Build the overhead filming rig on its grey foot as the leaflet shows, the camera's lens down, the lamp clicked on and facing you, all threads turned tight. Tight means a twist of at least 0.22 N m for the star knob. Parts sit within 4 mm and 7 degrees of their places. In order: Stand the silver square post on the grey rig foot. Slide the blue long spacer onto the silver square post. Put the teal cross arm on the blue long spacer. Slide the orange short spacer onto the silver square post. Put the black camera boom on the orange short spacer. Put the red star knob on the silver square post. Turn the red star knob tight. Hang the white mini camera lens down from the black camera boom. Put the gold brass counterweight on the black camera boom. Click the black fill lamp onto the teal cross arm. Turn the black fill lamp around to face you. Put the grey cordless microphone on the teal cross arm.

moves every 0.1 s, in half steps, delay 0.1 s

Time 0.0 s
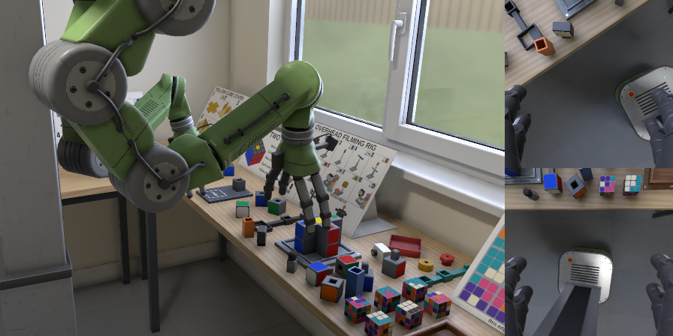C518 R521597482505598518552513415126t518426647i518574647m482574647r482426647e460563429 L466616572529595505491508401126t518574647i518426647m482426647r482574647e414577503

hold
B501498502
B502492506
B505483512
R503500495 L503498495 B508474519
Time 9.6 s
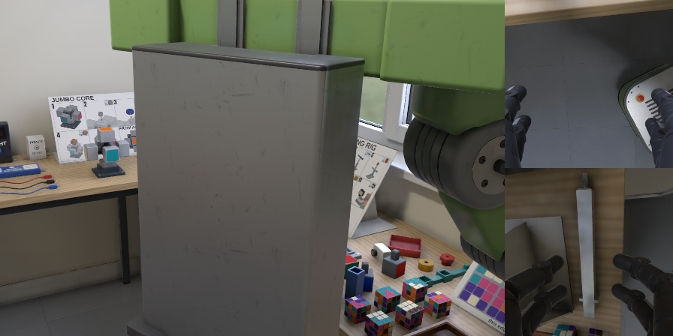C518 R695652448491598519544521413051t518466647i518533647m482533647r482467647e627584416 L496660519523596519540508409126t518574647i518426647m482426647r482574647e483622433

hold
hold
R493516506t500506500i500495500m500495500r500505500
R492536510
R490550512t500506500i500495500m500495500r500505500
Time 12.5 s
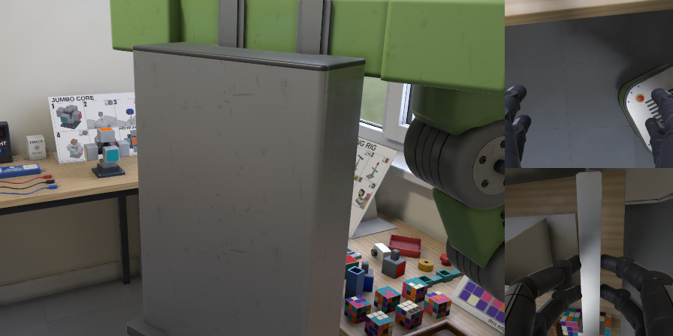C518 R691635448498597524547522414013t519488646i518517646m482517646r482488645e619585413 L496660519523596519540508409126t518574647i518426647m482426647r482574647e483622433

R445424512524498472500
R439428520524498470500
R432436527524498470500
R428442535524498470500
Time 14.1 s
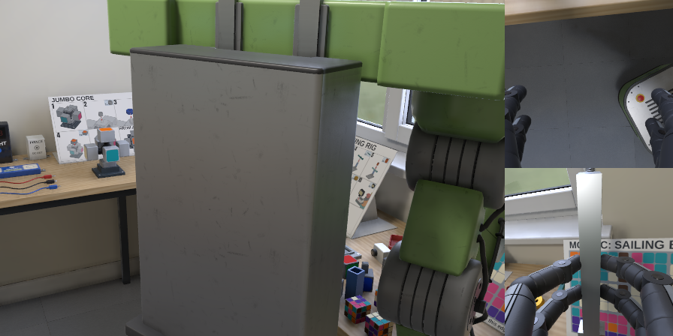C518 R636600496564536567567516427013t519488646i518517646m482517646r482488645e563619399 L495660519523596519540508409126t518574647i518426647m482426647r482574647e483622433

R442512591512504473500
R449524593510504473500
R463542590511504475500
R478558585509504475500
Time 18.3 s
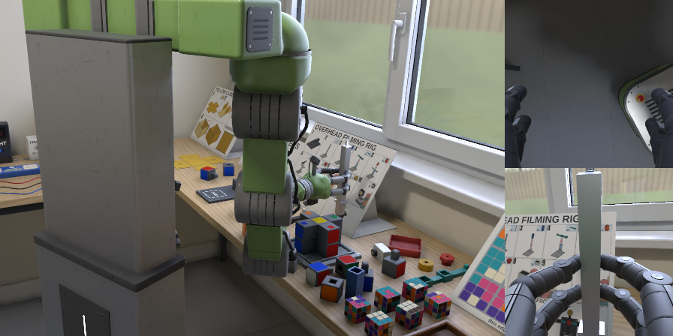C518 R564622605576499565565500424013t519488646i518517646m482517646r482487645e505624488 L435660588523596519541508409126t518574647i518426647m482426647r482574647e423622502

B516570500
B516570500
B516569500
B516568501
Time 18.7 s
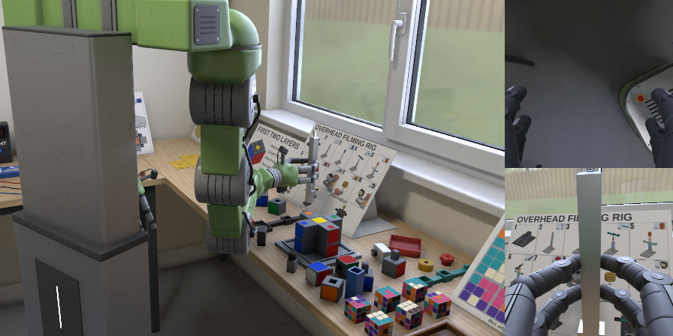C518 R543622629576499565565500424013t519488646i518517646m482517646r482487645e485624511 L415660611523596519541508409126t518574647i518426647m482426647r482574647e403622526

B515567501
B515566500
B514563500
B514561500
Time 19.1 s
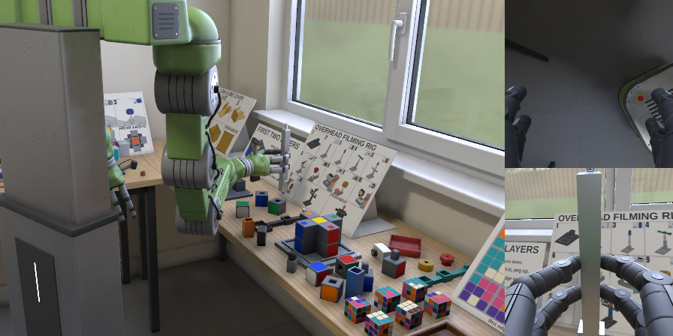C518 R524622651576499566566500424013t519488646i518517646m482517646r482487645e466624534 L395660634523596519541508409126t518574647i518426647m482426647r482574647e384622548

B513558500
B512555500
B511551501
B511548501
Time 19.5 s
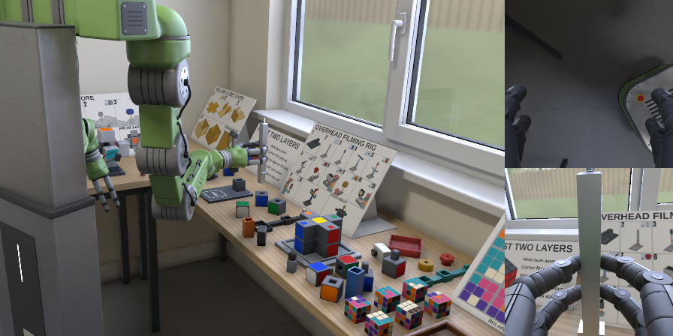C518 R507622671576499566566500424013t519488646i518517646m482517646r482487645e449624553 L378660653523596519541508409126t518574647i518426647m482426647r482574647e367622567

B511544500
B509540500
B508536500
B507532500
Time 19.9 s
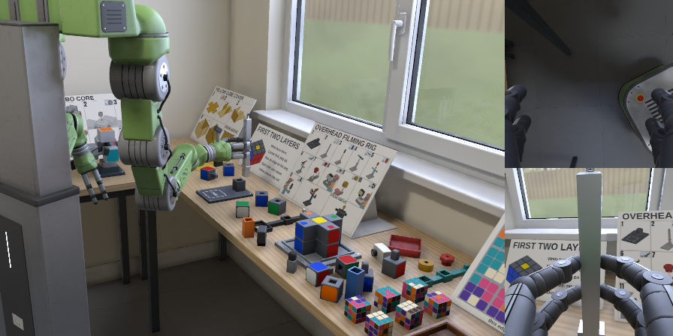C518 R493622686575499566566500425013t519488646i518517646m482517646r482487645e436624568 L365660668523596519541508409126t518574647i518426647m482426647r482574647e354622582

B506527500
B505522500
B504517500
B503512500
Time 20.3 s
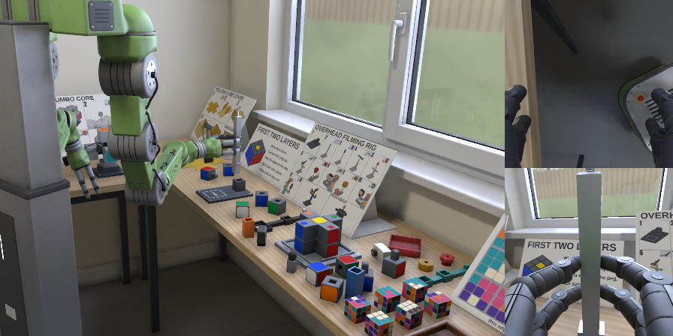C518 R485622696575499566566500425013t519488646i518517646m482517646r482487645e426624579 L356660678523595519541508409126t518574647i518426647m482426647r482574647e345622592

B502507500
hold
hold
R512498491
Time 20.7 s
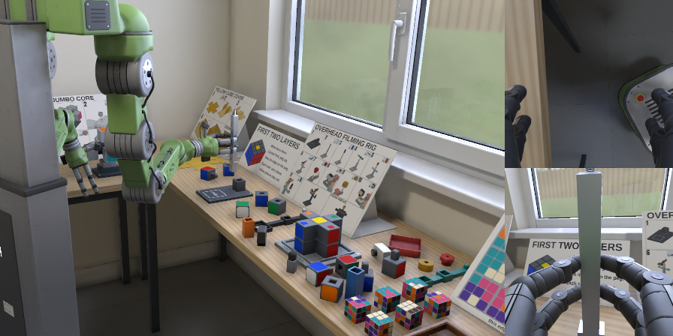C518 R483622698575499566566500425013t519488646i518517646m482517646r482487645e425624580 L355660680523595519541508409126t518574647i518426647m482426647r482574647e343622594

R524502488
R525510490
R519518492502500500500
R511524493
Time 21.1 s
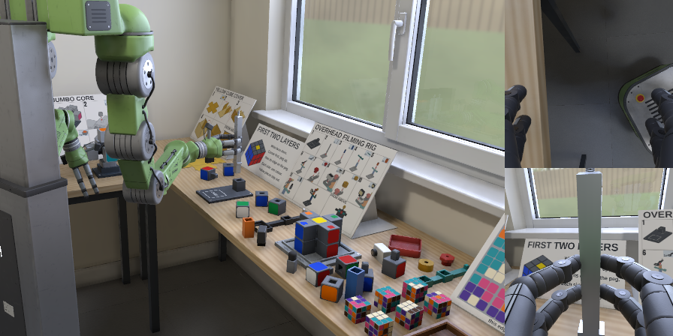C518 R487623696575499566566500425013t519488646i518517646m482517646r482487645e426624579 L355660680523595519541508409126t518574647i518426647m482426647r482574647e343622594

R503524495
R499512496
R500504498
hold
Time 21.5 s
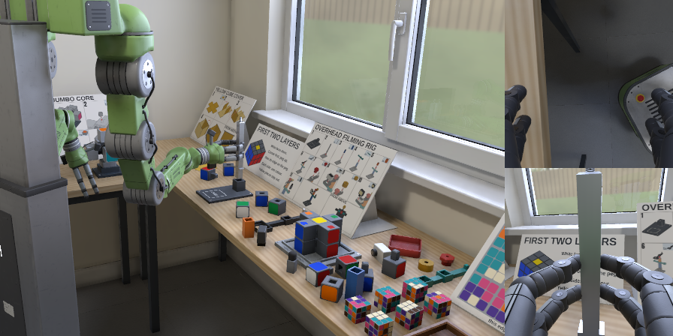C518 R488628696575499566566501425013t519488646i518517646m482517646r482487645e426624579 L355660680523596519541508409126t518574647i518426647m482426647r482574647e343622594

R500498498i500455469m500456470r500538476
hold
hold
R498498498
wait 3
R498500498500506500500
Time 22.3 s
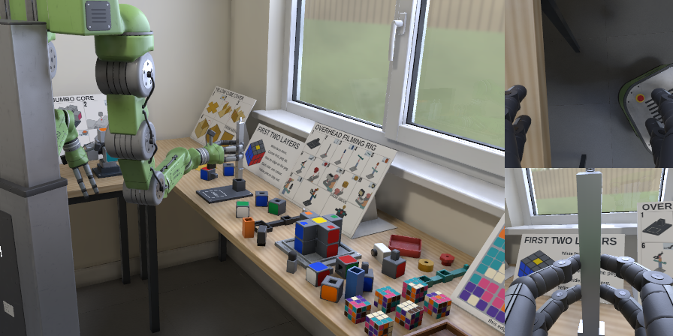C518 R488628696575499566566501425013t519488646i518517646m482517646r482487645e426624579 L355660680523595519541508409126t518574647i518426647m482426647r482574647e343622594

R498504500500510498500
R498514500500512498500
R498524500500512498500
R498530500500508500500
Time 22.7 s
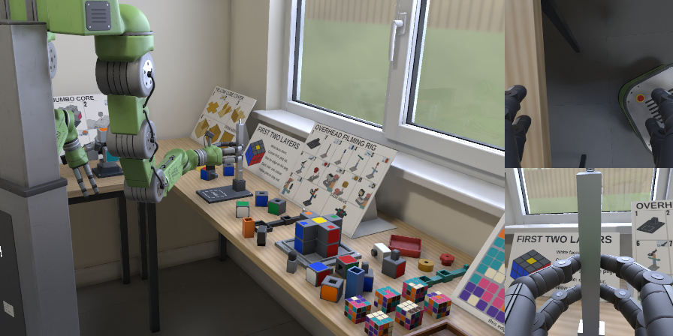C518 R488631696581498559559500419013t519488646i518517646m482517646r482487645e426623583 L355660680523595519541508409126t518574647i518426647m482426647r482574647e343622594

R498528498
R499522496
R500516498
R500506498
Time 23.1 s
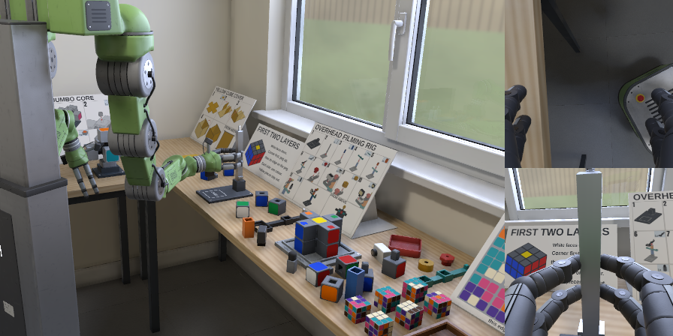C518 R488636696581498558558500419013t519488646i518517646m482517646r482487645e426623585 L355660680523595519541508409126t518574647i518426647m482426647r482574647e343622594

hold
hold
R500492498
R500486498
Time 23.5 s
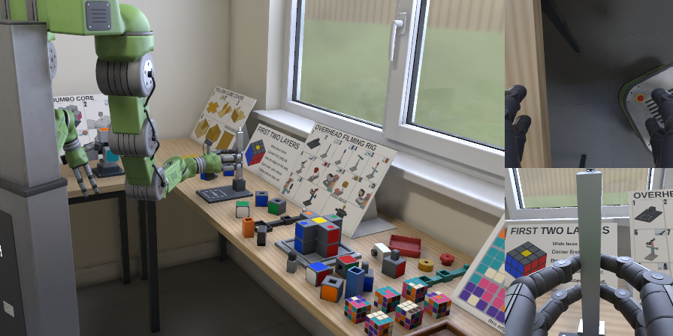C518 R488637696581498558558500419013t519488646i518517646m482517646r482487645e426623585 L355660680523596519541508409126t518574647i518426647m482426647r482574647e343622594

hold
hold
Rt499529484r501538476
hold
hold
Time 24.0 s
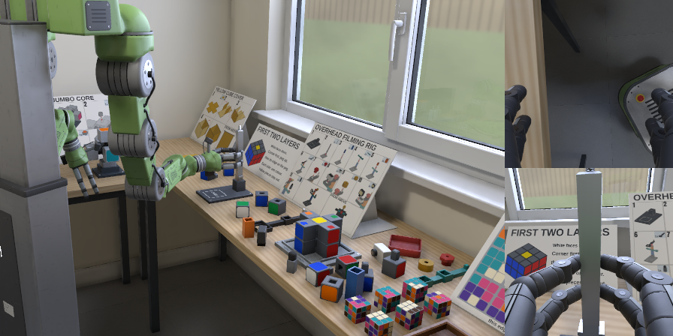C518 R488635696581498558558500419013t518488646i518517646m482517646r482487645e426623584 L355660680523595519541508409126t518574647i518426647m482426647r482574647e343622594

R500504498498500500500
R500510498
R500512498497500503500
R500512498
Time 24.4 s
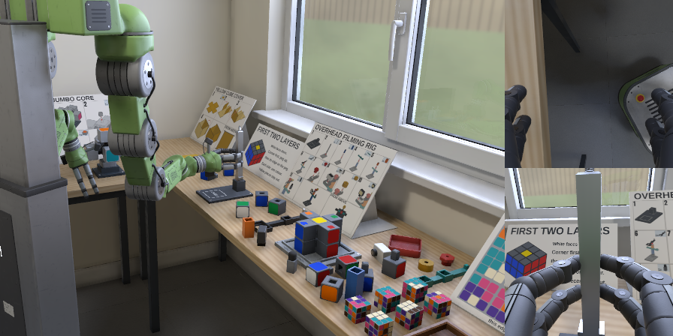C518 R488636696581499558558499419013t518488646i518517646m482517646r482487645e426623585 L355660680523595519541508409126t518574647i518426647m482426647r482574647e343622594

R500506498
R500502498498502500500
hold
hold
